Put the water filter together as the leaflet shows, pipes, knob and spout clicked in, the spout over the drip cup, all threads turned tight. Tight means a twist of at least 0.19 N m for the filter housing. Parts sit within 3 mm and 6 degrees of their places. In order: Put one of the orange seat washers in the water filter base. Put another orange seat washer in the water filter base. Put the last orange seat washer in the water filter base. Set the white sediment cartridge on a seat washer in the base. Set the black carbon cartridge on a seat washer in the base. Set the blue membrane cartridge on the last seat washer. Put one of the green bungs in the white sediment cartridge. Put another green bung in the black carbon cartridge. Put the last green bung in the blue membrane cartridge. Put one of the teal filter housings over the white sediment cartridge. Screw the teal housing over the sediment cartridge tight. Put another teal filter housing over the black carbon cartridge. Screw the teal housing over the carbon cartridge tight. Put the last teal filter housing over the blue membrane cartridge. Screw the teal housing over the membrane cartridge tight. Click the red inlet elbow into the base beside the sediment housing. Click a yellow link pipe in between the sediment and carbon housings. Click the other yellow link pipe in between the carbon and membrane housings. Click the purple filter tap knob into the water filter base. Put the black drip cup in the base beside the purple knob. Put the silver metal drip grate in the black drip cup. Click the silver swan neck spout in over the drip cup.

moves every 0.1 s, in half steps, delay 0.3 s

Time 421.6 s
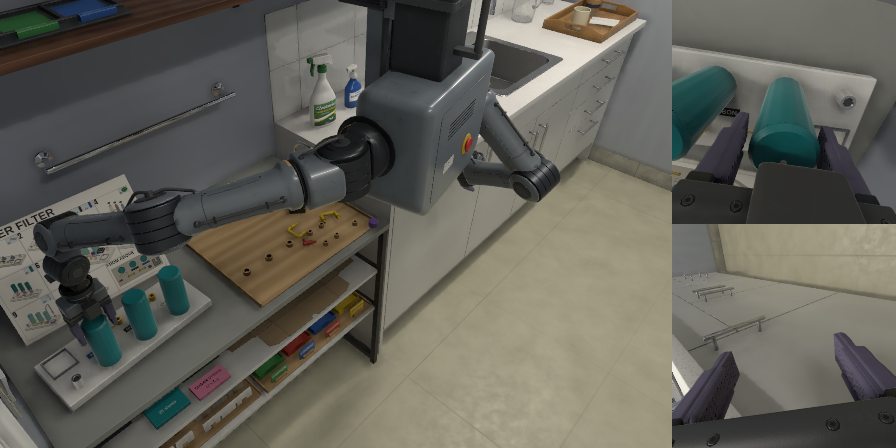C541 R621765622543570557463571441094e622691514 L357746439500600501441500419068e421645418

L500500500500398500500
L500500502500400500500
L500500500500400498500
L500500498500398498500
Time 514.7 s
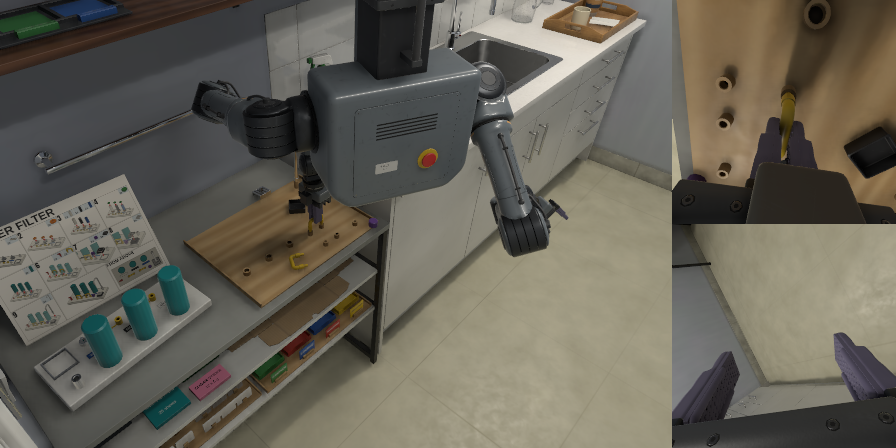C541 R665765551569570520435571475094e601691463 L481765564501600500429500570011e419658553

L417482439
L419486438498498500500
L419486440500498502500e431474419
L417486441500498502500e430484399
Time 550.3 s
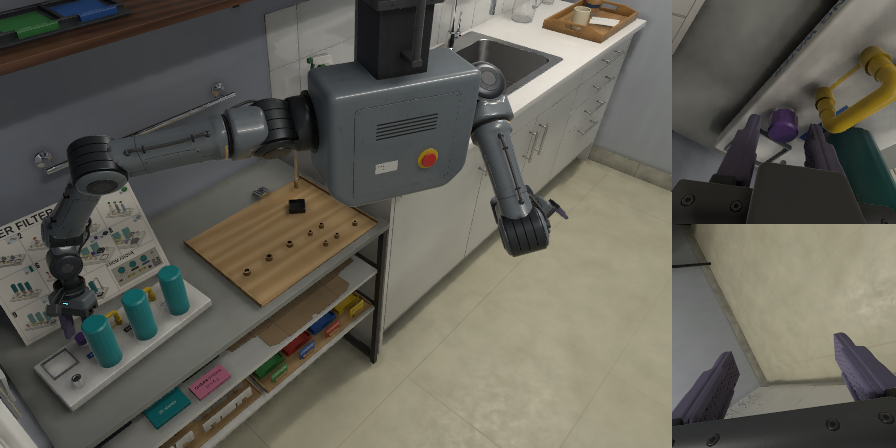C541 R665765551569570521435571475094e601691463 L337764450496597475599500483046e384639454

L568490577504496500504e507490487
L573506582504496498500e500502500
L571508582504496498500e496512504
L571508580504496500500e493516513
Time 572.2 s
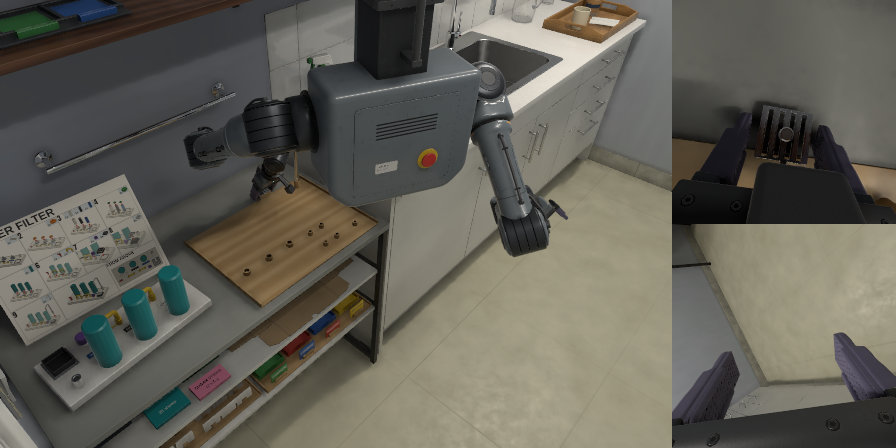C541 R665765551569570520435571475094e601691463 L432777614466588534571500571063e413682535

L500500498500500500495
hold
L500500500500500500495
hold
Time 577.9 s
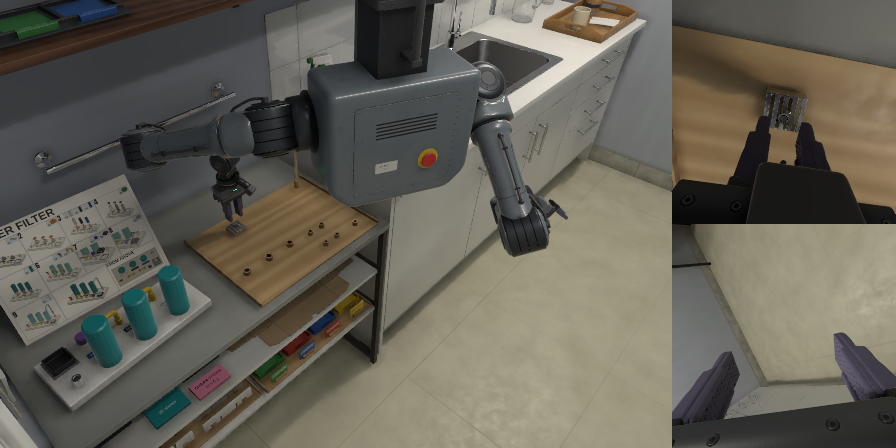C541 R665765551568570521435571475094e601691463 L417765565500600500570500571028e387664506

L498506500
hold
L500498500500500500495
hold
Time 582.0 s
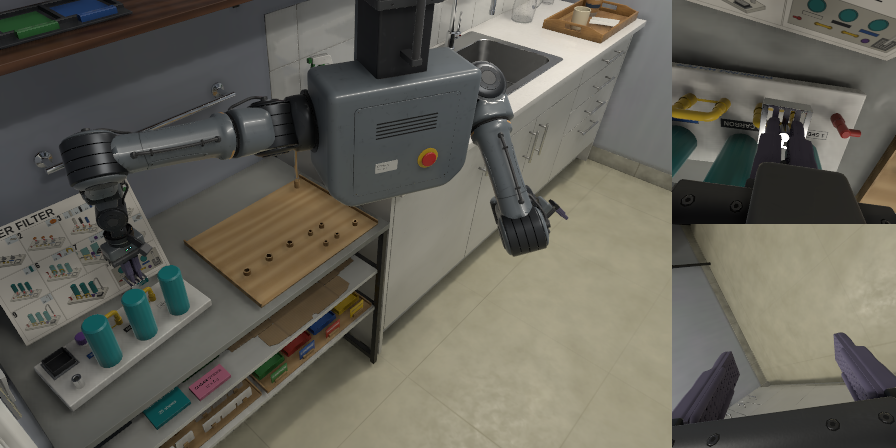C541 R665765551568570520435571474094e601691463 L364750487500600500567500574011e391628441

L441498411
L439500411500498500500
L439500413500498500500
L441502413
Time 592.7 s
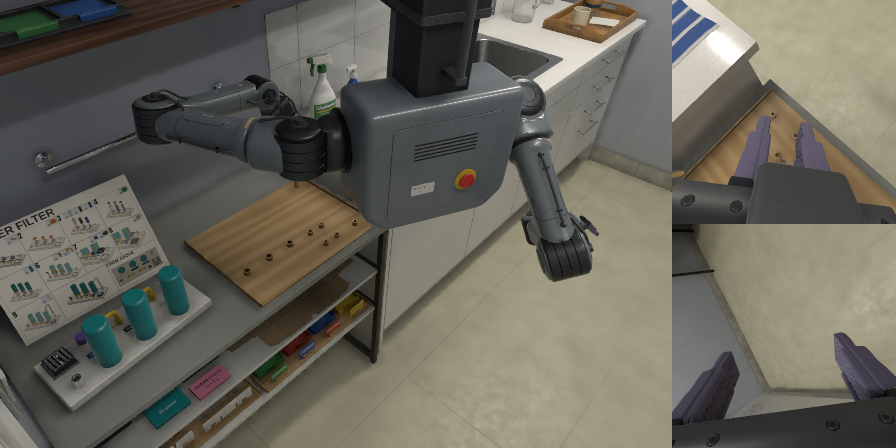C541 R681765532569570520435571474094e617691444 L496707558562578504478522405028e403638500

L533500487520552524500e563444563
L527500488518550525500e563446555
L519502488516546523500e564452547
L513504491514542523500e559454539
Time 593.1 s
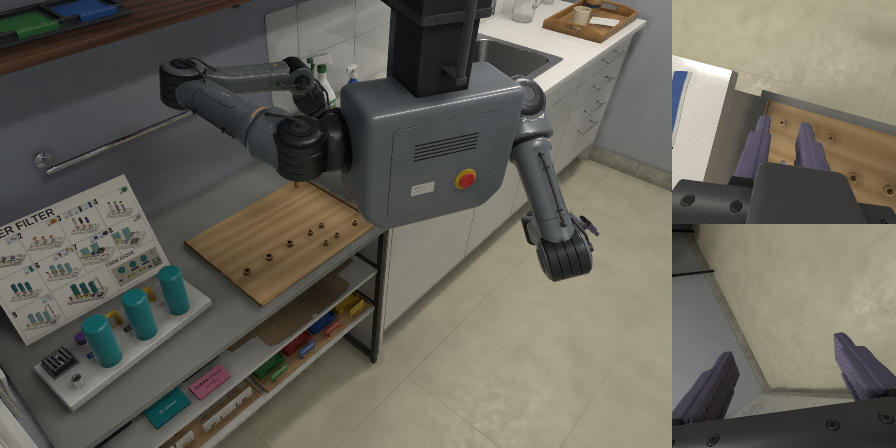C541 R681765532569570520435571475094e617691444 L508705555546588495437530429028e415626518

L507504491514540523500e561456533
L503504492512536521500e556458525
L502502494510532519500e552462520
L498502496507528517500
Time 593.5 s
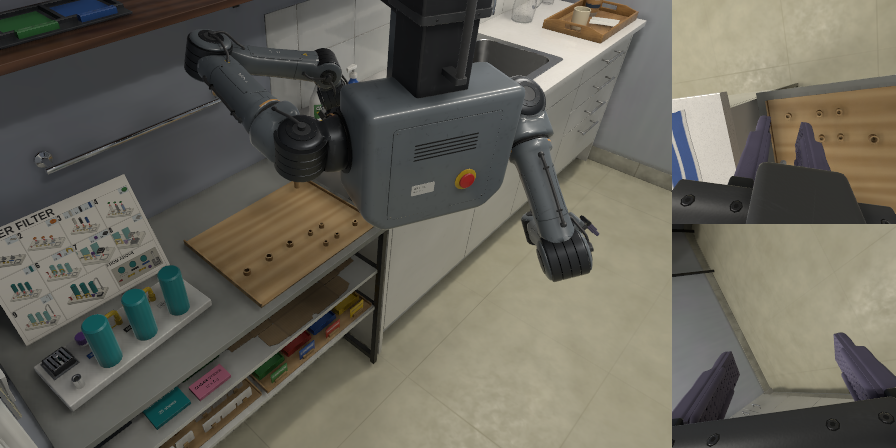C541 R681765532569570520435571475094e617691444 L513706553528596494411523460028e429615529

L498502498507524517500
L496502498505522516500e541474511
L496502498505518512500
L496500500503512508500
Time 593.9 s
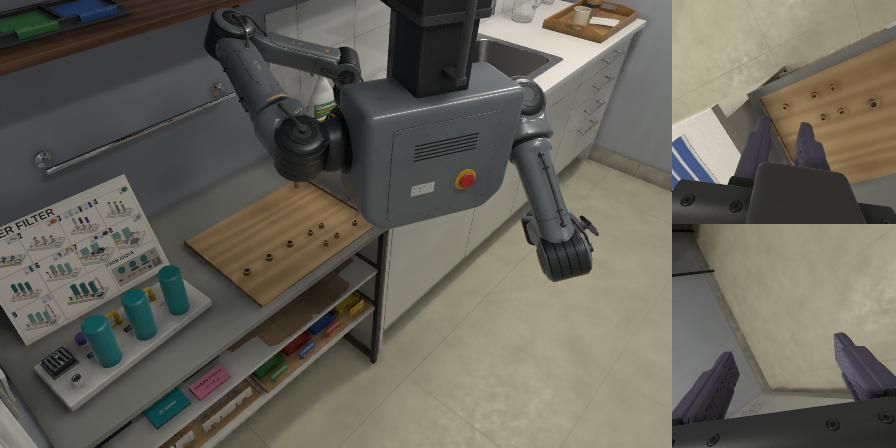C541 R681765532569570520435571475094e617691444 L513707551512599496402511485028e440607533

L498500500502508506500
L500500500502506504500
hold
hold
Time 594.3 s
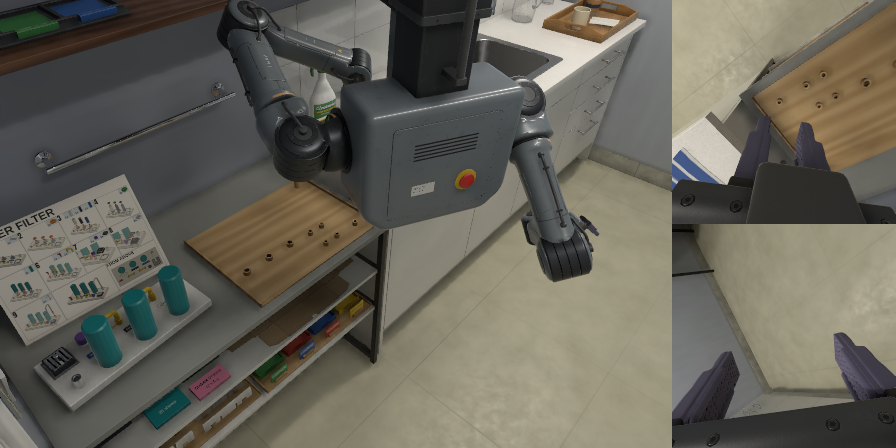C541 R681765532569570520435571474094e617691444 L512707551502600499400502499028e447603535

hold
L495502506500490502500
L489504513500478502500
L488504519500470502500e498502500
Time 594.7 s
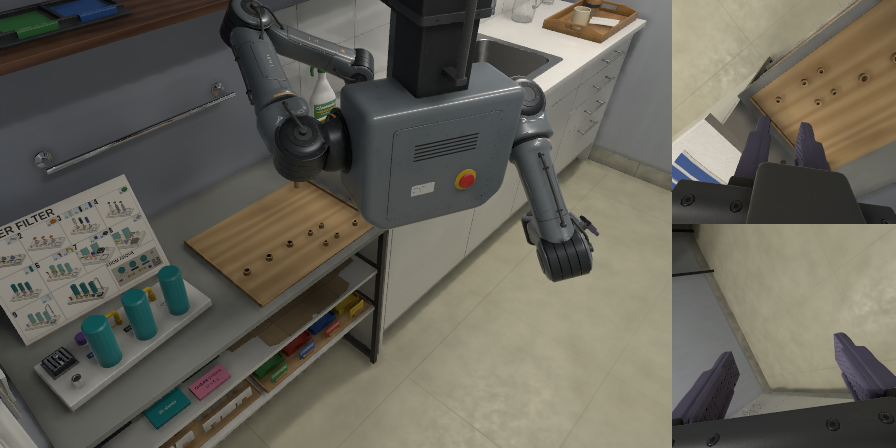C541 R681765532569570520435571475094e617691444 L512707551500600500400500502028e448602535

L484504521500464502500e500502500
L484504523500462504500
L484506523500462504500
L484506523500462504500
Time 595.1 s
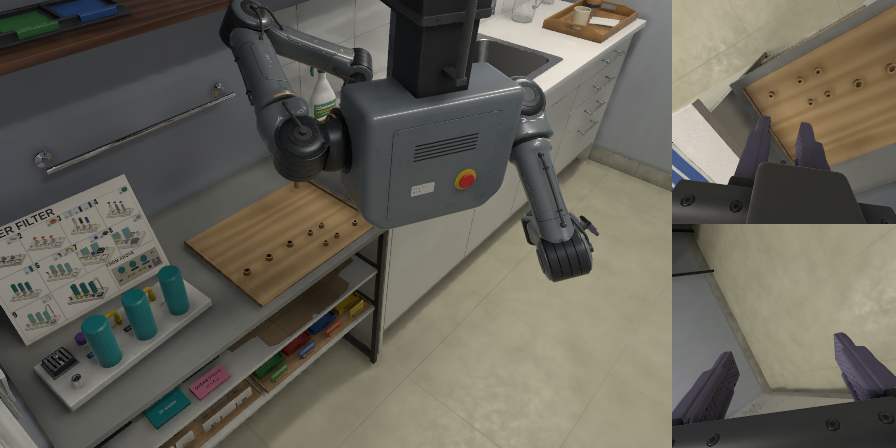C541 R681765532568570520435571475094e617691444 L510708554499600500401499484028e448603536

L482504524500462504500
L482504524502462504500
L482506524502462504500
L484506523500462502500
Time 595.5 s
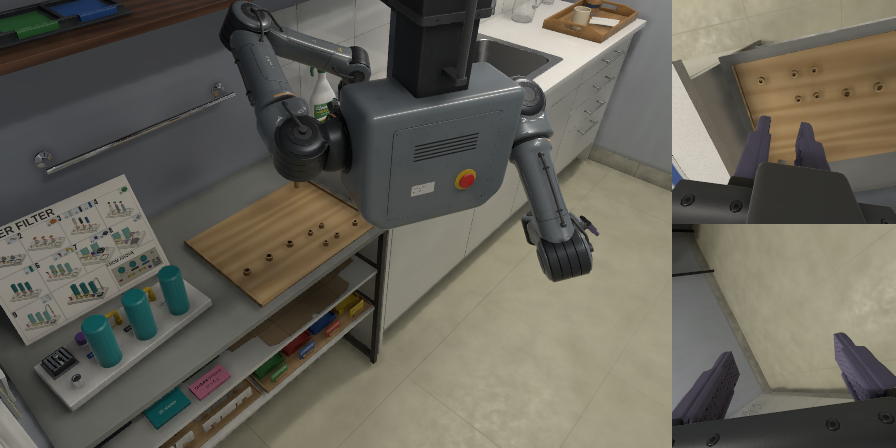C541 R681765532569570520435571474094e617691444 L506709559496600499410496456028e448605536

L484504525502464502500
L484504525504464504500
L484506523504462504500
L484506523504462504500e504504504
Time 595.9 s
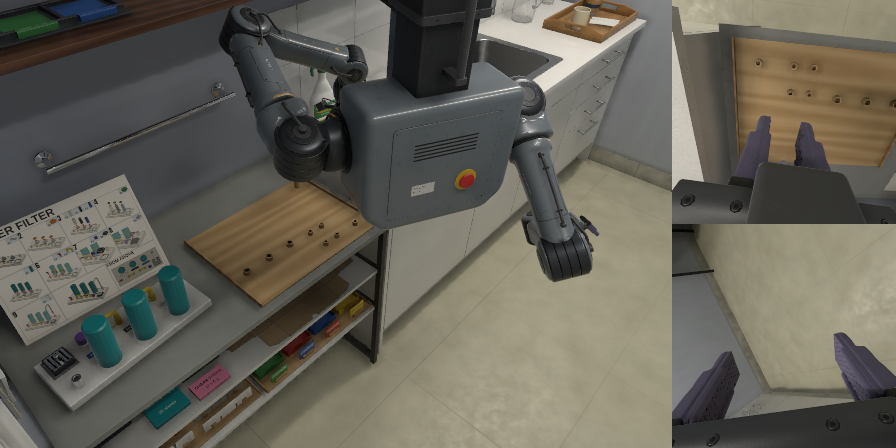C541 R681765532569570520435571475094e617691444 L502710565494600499427495432028e447608537

L482504524504462504500
L482504524504464504500
L482506524504462504500
L484506523504462504500
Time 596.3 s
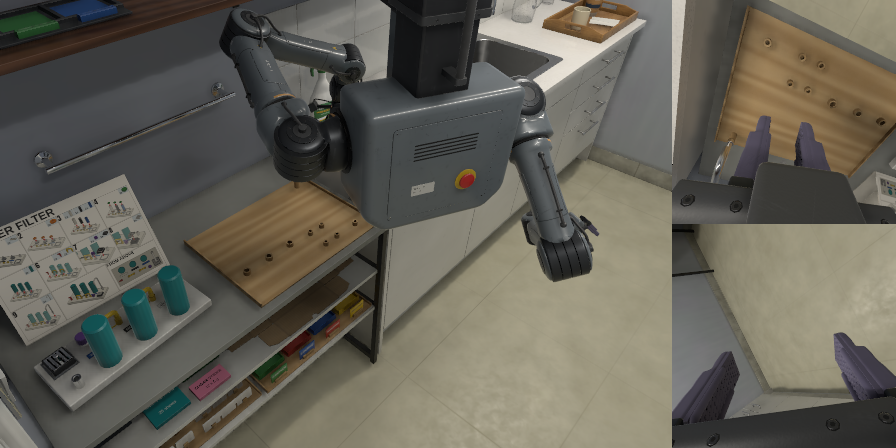C541 R681765532569570520435571474094e617691444 L499711570491600500449495414028e447610538

L484506523504464504500
L484504525506464503500e512488501
L484504525506462503500e516482501
L482504524506462502500
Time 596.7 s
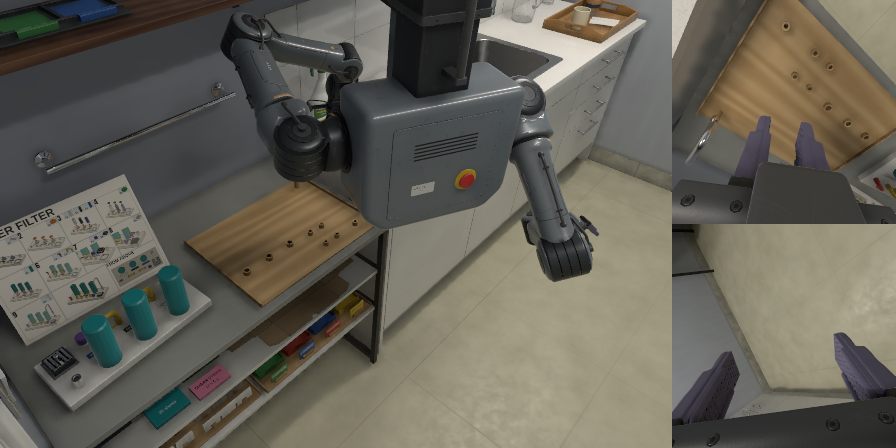C541 R681765532569570520435571474094e617691444 L495712575489599500476497403028e447612539

L484506523506462502500
L484506523508464501500
L484504525508464501500
L482504526508462501500
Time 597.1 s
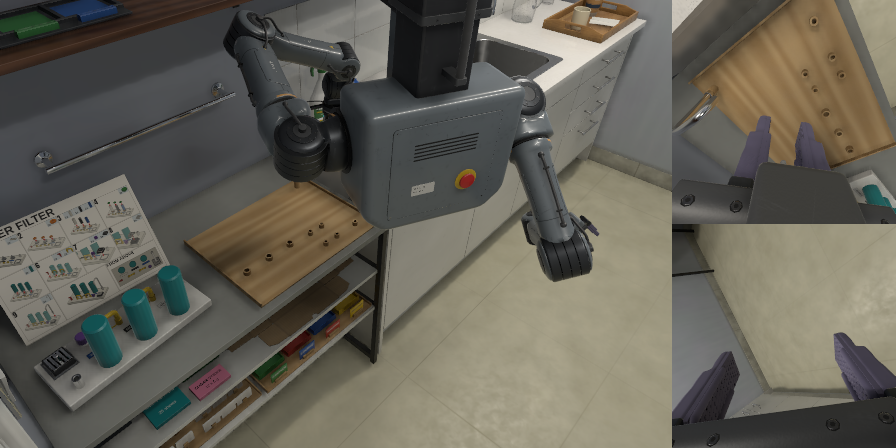C541 R681765532569570521435571475094e617691444 L491713581487599501505502400028e449611539

L484506523508464501500
L484506523508464501500
L484504525508462501500e510496503
L484504525508462501500e516486503
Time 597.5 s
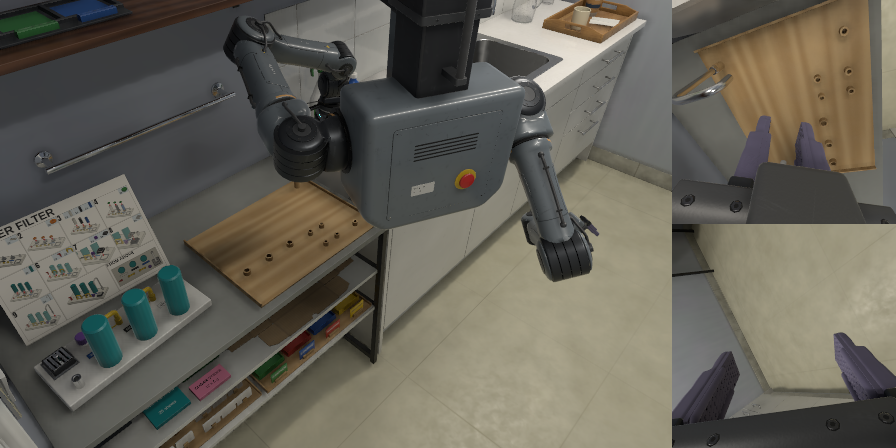C541 R681765532569570521435571475094e617691444 L488714586485599503533508406028e448614540

L484504523508464501500e510496503
L482506524508464501500
L482506524508464501500
L484504525510464499500
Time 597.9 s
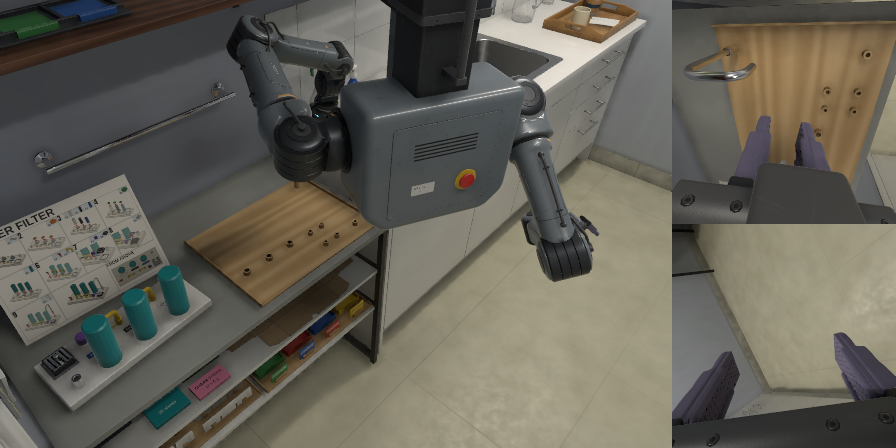C541 R681765532569570520435571475094e617691444 L484716592483599504558513420028e450614541

L486504525510464499500
L484506523510464499500
L484506523512464499500
L482506524512464497500
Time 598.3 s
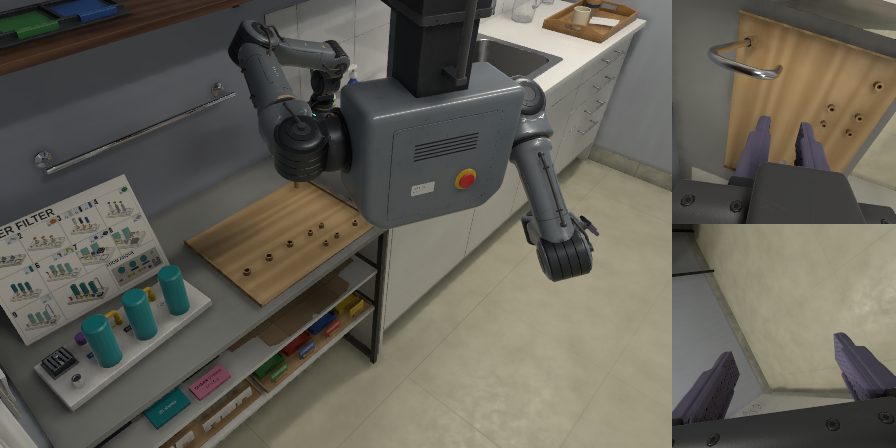C541 R681765532569570520435571475094e617691444 L480717597482598506578518440028e450617542

L484504525510464497500
L484504525510464497500e504510504
L484506525510464499500e506508503
L484504525510464499500
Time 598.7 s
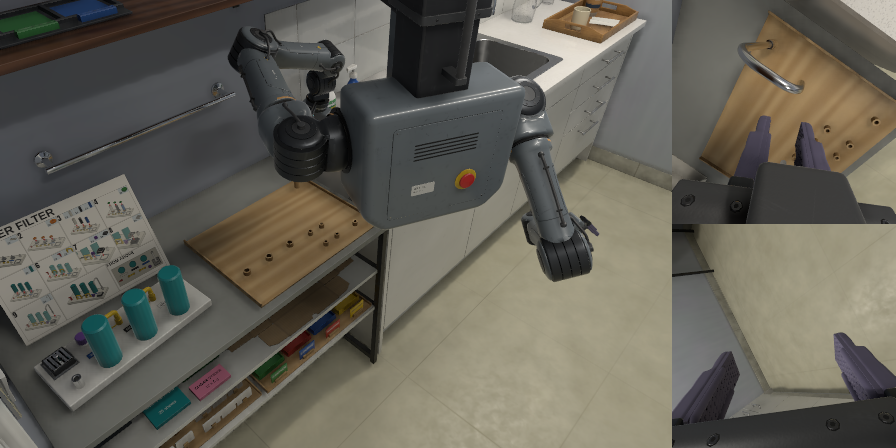C541 R681765532569570520435571474094e617691444 L477718602481598509591521465028e450621542

L484504523512464497500
L484506523512464497500
L482506524510464495500
L486504525510464495500
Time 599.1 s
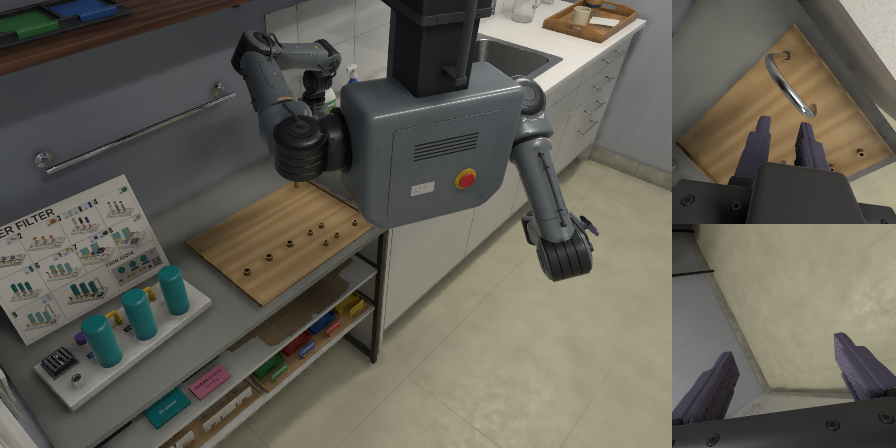C541 R681765532569570520435571474094e617691444 L473719608480597511598521493028e451623543

L484504525512464495500
L484506525511464493500
L482506524511464493500
L484504523512464495500
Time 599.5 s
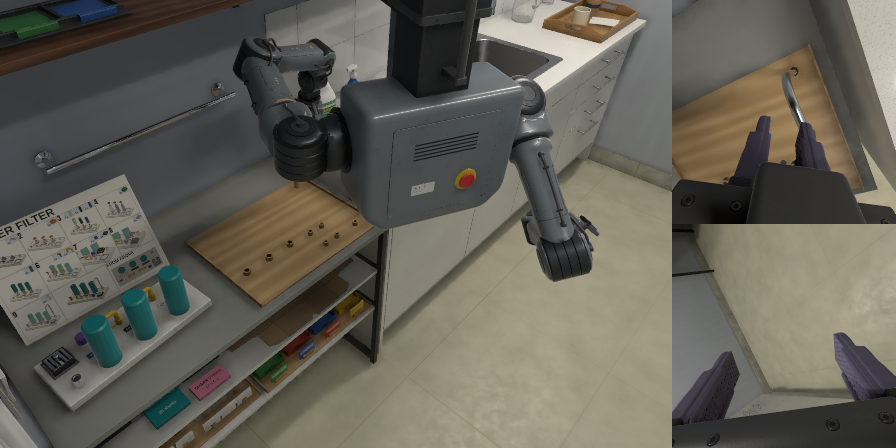C541 R681765532569570521435571475094e617691444 L470720613480597513596517522028e451627544

L484504525512464495500
L486506525509464493500
L486504523510466495500
L488502519510472497500
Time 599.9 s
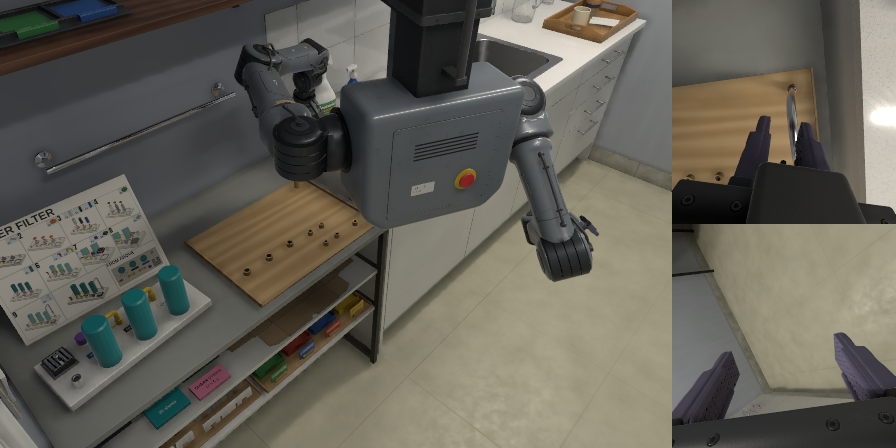C541 R681765532569570520435571475094e617691444 L466721619480597516587509549028e451631544

L491504515508480497500
L495502508504490498500
hold
hold
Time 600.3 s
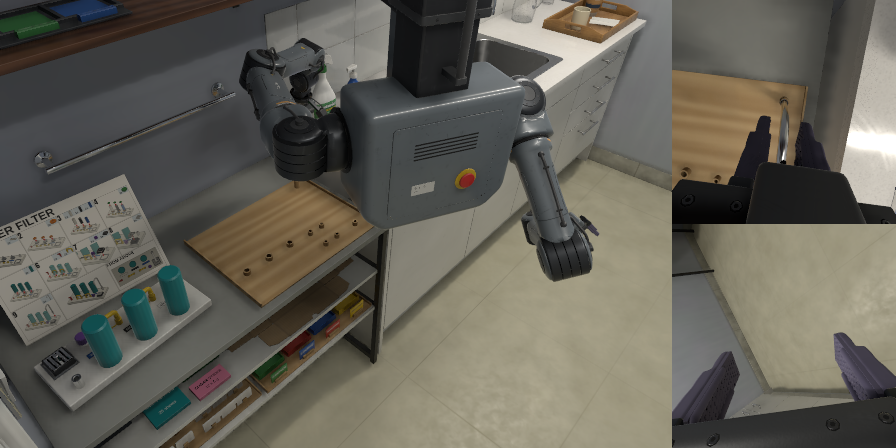C541 R681765532569570520435571475094e617691444 L463722623480596518573502569028e453635545

L500500500500500500500
L500504500
L504522498502498502500
L506544496504498504500
L504560496504500502500
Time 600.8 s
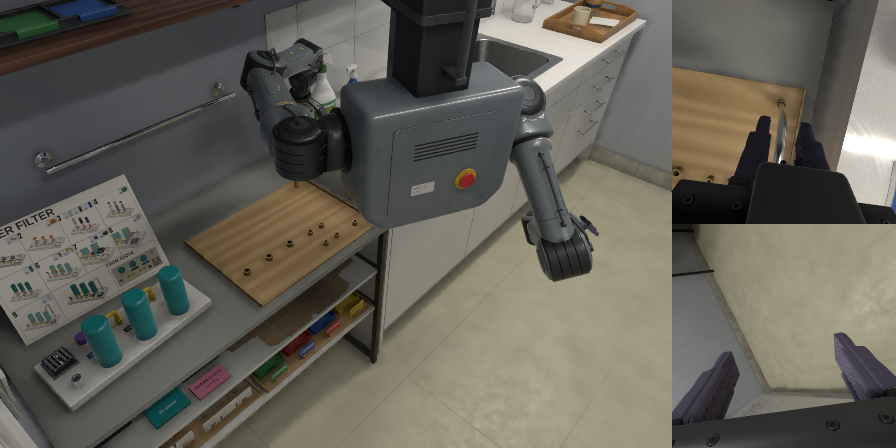C541 R681765532569570520435571474094e617691444 L463722624480596518571501571028e454635545

L500562498e502544500
L500550500e506544500
L502534500e502538496
L500518500
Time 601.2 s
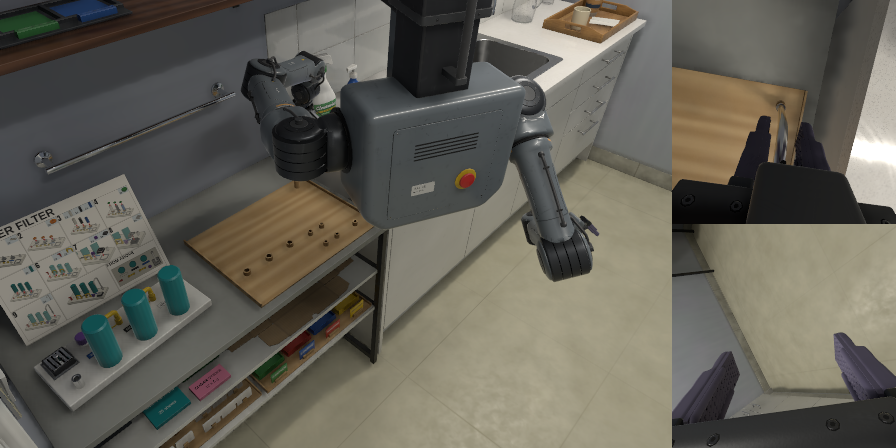C541 R681765532569570520435571474094e617691444 L463732623479596520570500571028e454640545

hold
hold
L500500500500500500472
L500500500
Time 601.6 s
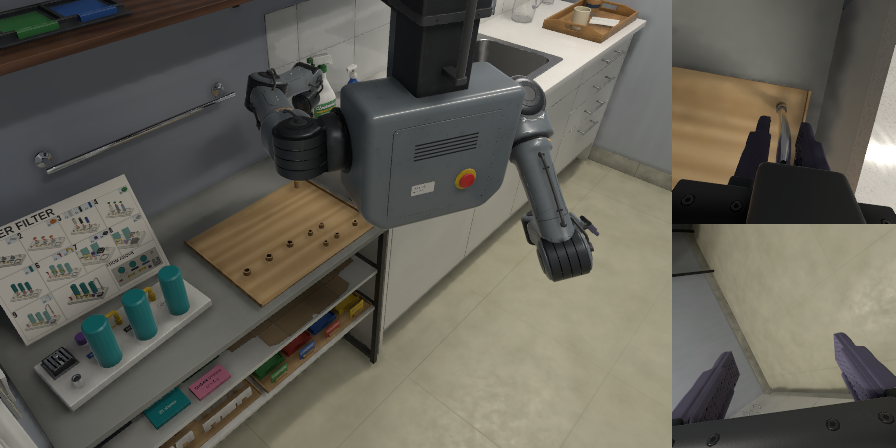C541 R681765531569570520435571474094e617691444 L464739623479596520570500571028e455648545

hold
hold
hold
hold
hold
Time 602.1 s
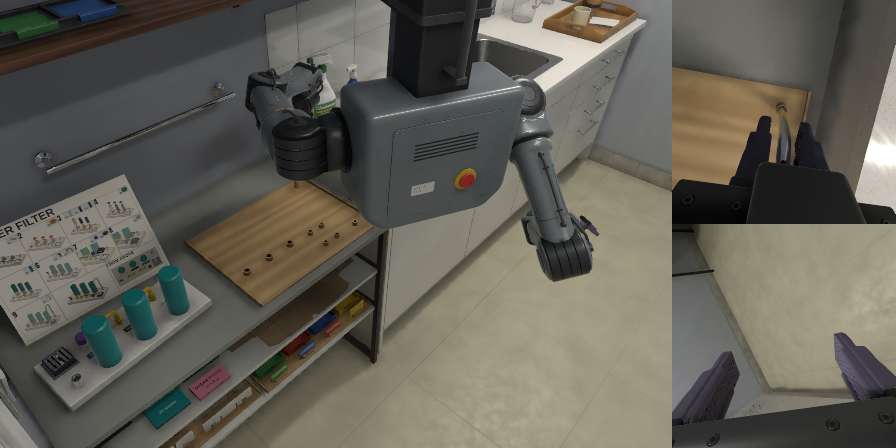C541 R681765532569570520435571475094e617691444 L463739624479596520570500571019e455648545

hold
L500472500
L498442498500504500500
L489416491498510500500
L484408475498516500500
L472424450498524500500
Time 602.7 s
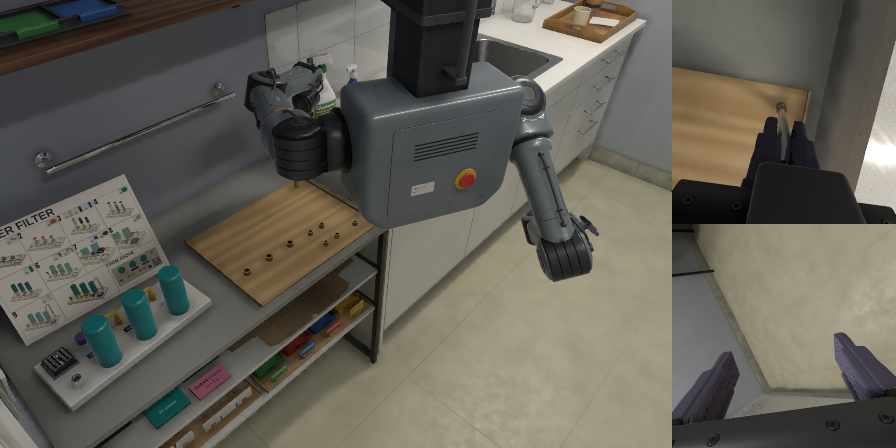C541 R681765532569570520435571474094e617691444 L464737623479596521570500571015e454647545

L458452425498532500500e390460437
L448472410498536500500e387470423
L448482406498536500500e397482416
L448488406498536500500e406490409
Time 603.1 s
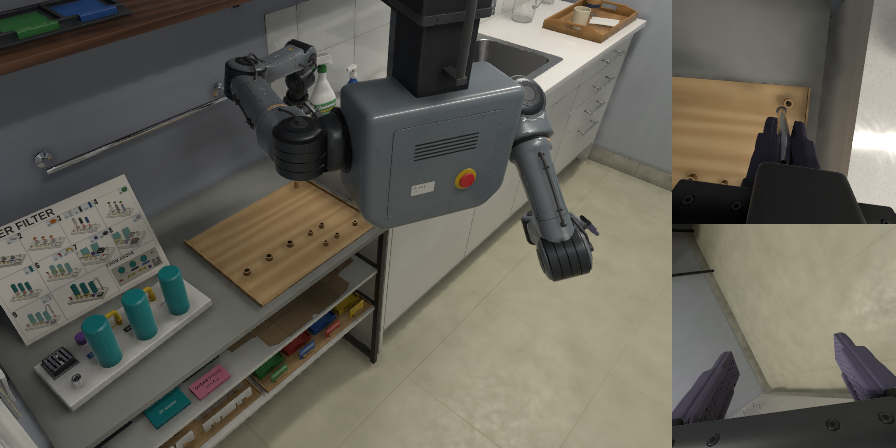C541 R681765532568570521435571475094e617691444 L460719618481596523579501562015e440636540

L448488406498538498500e414490401
L446488406498538498500
L448486406498536500500
L448486406498536500500
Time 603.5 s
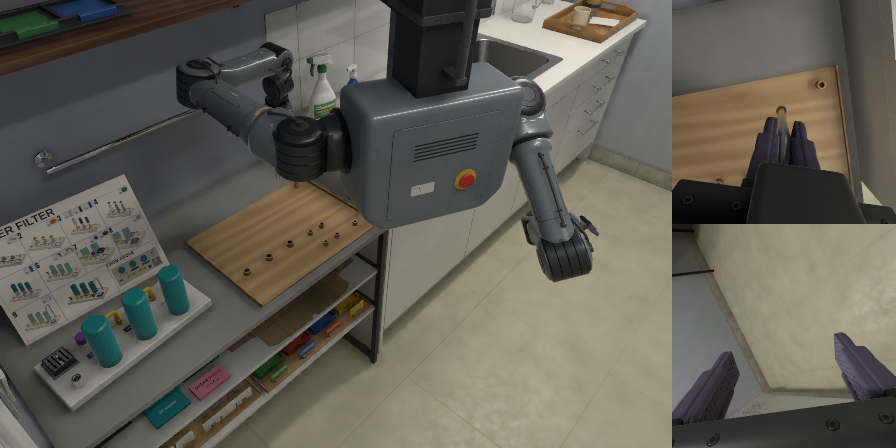C541 R681765532568570521435571475094e617691444 L449714598487596527592502538015e417631521

L448486408498536500500
L448488406500536500500
L448486406500538500500
L448486406498538500500
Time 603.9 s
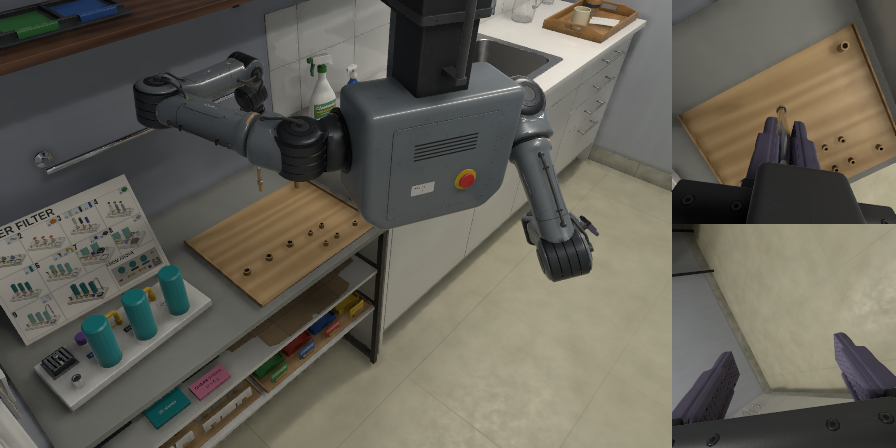C541 R681765532568570521435571474094e617691444 L438711580494596528599502514015e402631497

L448486406498536500500
L448486408498536500500
L448486408498536500500
L448486406498538500500
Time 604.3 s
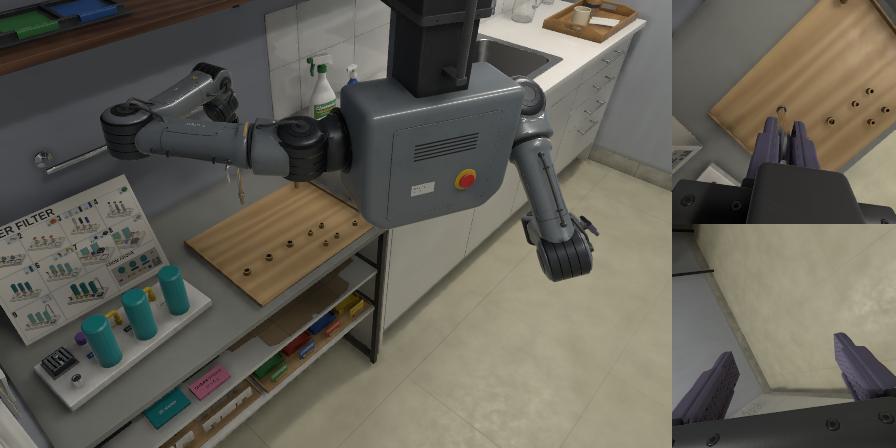C541 R681765532568570521435571474094e617691444 L425707557503596528598502483015e395633470

L448486406498538500500
L448486410500536500500
L451488414500534500500
L460490427498528502500
